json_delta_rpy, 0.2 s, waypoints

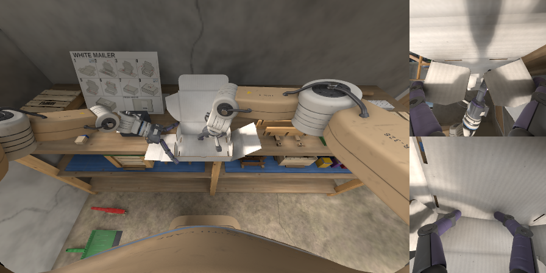R 491 -26 19, 40 8 -91, -18 98 1, 62, tips 0 -40 146, 0 39 146. L 450 101 37, -1 -85 -53, 100 0 -2, 126, tips 0 100 127, 0 -103 128. Base. Head 0 52. Camera 97 2 533, 61 0 -79, 0 -100 0

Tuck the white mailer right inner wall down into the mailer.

{"right": {"position": {"x": -0.1, "y": -0.4, "z": -8.0}, "rotation": {"roll": -0.5, "pitch": 0.3, "yaw": -0.3}, "grip": 0.61, "thumb": {"thumb_x": 0.0, "thumb_y": -2.1, "thumb_z": 0.1}, "index": {"index_x": 0.0, "index_y": 11.7, "index_z": 1.8}}, "left": {"position": {"x": 0.1, "y": -0.1, "z": 1.5}, "rotation": {"roll": 0.1, "pitch": -0.1, "yaw": 0.4}, "thumb": {"thumb_x": 0.0, "thumb_y": -11.0, "thumb_z": 8.0}, "index": {"index_x": 0.0, "index_y": 21.0, "index_z": 14.0}}, "base": {"forward": -0.6, "left": 0.4, "turn_left": 0.0}, "head": {"pan": -0.8, "tilt": -0.2}}
